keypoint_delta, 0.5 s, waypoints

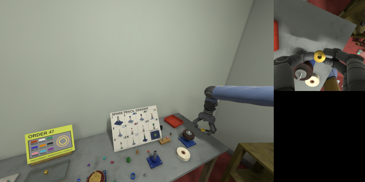R 548 590 614, 0 100 -1, 62 0 -78, 22, tips 0 -25 158, 15 20 160, -15 20 160. Base. Camera 701, 0 35 94, 100 1 0

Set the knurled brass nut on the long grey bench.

R508553500520499496481500507t500509496i500493497m500492497 B500500500
